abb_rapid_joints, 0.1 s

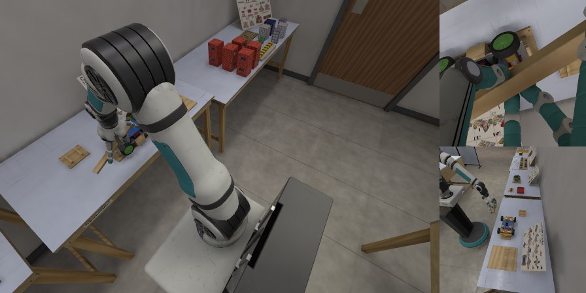R joints 5 22 112 0 25 -18, 635 -52 1090, 35 -3 -93, 91 23 34, 16, tips 0 -19 146, 100 -33 140, 10 12 146, -9 12 146, -90 -29 145. Torso joints 799. Base. Camera -17 126 1735, 32 -49 -81, -83 -55 0
MoveAbsJ [5.2,21.9,112.0,-0.2,25.2,-18.2], vmax, fine, tool0;
g_MoveTo 16.4;
Set_thumb [0.0,-18.6,146.2];
Set_index [100.0,-32.8,139.9];
Set_middle [9.6,11.5,145.9];
Set_ring [-9.4,11.7,146.3];
Set_little [-89.7,-28.6,144.9];
Set_torso [798.5];
Set_base [0.0,0.0,0.0];

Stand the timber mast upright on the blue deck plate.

MoveAbsJ [6.8,21.5,112.0,-0.4,18.2,-24.2], vmax, fine, tool0;
g_MoveTo 0.9;
Set_thumb [0.0,-0.5,135.3];
Set_index [99.9,-32.7,140.3];
Set_middle [12.6,-1.3,140.8];
Set_ring [-13.0,-0.5,142.0];
Set_little [-89.4,-28.5,145.1];
Set_base [0.2,0.1,0.0];
